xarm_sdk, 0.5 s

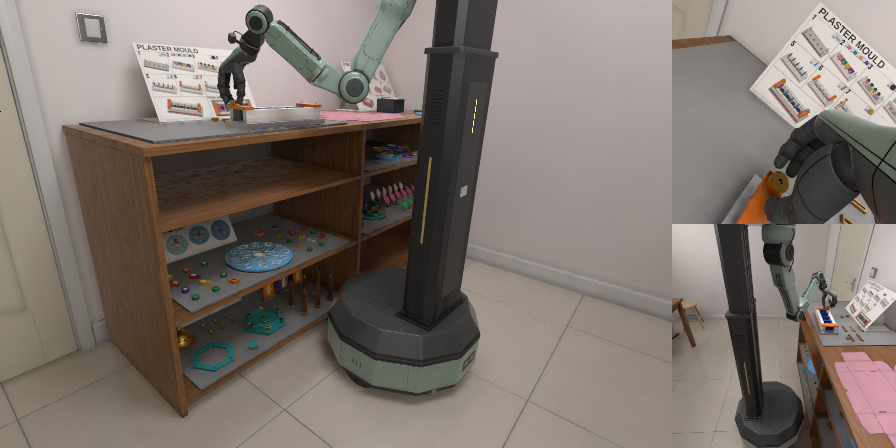R 485 394 980, 0 0 -100, 100 5 0, 36, tips 19 29 149, 31 84 150, 8 84 150, -14 48 79. Base. Camera -679 1173 1045, 62 -70 -35, -74 -67 2
arm.set_servo_cartesian([485.0, 393.9, 979.9, 179.9, 0.1, 93.0])
arm.set_gripper_position(268)
arm.move_thumb(19.3, 28.6, 148.5)
arm.move_index(30.8, 83.9, 149.8)
arm.move_middle(7.6, 84.0, 150.1)
arm.move_ring(-13.7, 48.3, 79.2)
base.move(0.0, 0.0, 0.0)

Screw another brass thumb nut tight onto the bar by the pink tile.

arm.set_servo_cartesian([487.9, 393.2, 1003.1, 179.9, 0.0, 94.0])
arm.set_gripper_position(266)
arm.move_thumb(19.2, 28.8, 148.5)
arm.move_index(30.9, 84.4, 150.0)
arm.move_middle(7.7, 84.2, 150.2)
arm.move_ring(-13.7, 48.2, 79.3)
